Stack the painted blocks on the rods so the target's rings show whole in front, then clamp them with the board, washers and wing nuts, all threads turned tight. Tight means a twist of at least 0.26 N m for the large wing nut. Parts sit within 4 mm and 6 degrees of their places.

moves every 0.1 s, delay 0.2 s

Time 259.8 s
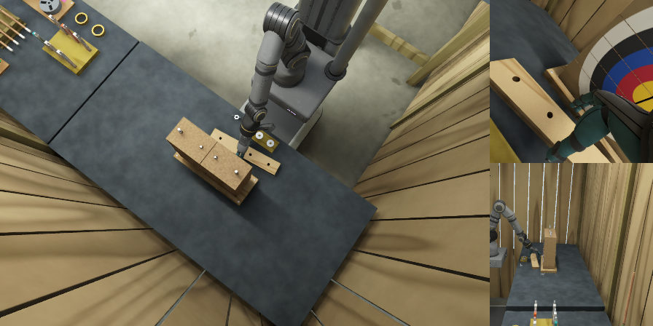C578 R497813330500600500452500412076t513495605i518584605m504584606e523702396

R501507500t500503500i500498500m500498500
R501514501500501500500t500505500i500495500m500496500
R501518501
R500516501t500504500i500496500m500496500
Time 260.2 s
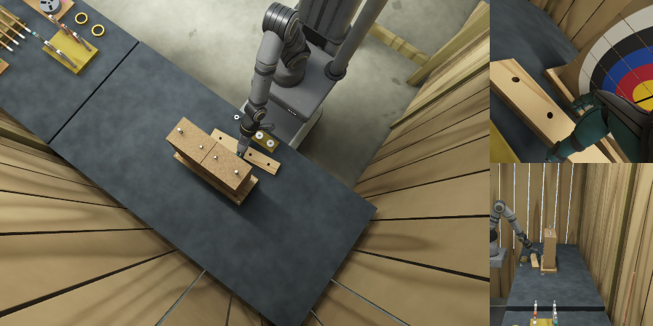C578 R497814330500600500452500412074t513496605i518582606m504583606e521703396

R500511500t500504500i500496500m500496500
Rt500505500i500496500m500496500
Ri500496500m500495500
Rt500505500i500496500m500495500
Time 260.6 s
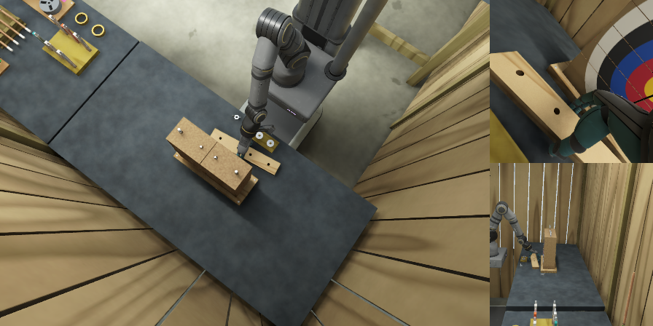C578 R498819330500600500451500413062t513502605i518576606m504578606e517705393

Rt500504500i500496500m500495500
Rt500504500i500496500m500495500
Rt500504500i500496500m500495500
Rt500499500i500501500m500495500
